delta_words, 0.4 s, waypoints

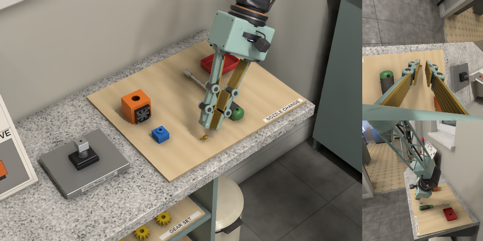R 65 983 1013, -32 82 -48, -82 -49 -30, 19. Base. Camera 1053, 0 70 72, 100 1 0

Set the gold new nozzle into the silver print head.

R right 8 down 2 away 6 tipnear 17 cw 26 tipright 5 B500500500
